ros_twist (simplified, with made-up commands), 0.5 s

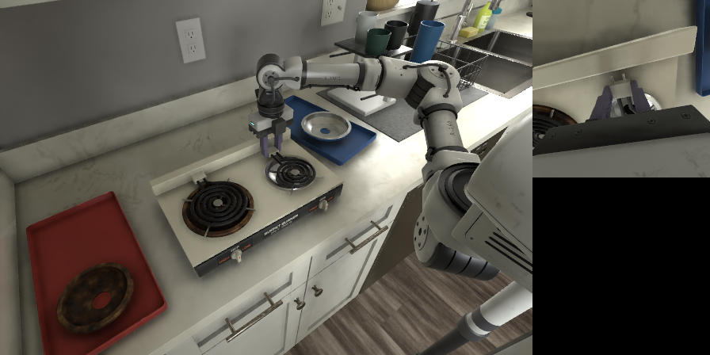R 715 24 85, -1 0 -100, -2 -100 0, 33. Base. Camera 201 393 585, 59 -41 -69, -57 -82 -1

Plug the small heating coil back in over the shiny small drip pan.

twist: {linear: {x: 0.042, y: 0.001, z: -0.008}, angular: {x: 0.00, y: 0.00, z: 0.00}}
gripper: {position: 0.000}
cmd_vel: {linear: {x: 0.000, y: 0.000}, angular: {z: 0.000}}
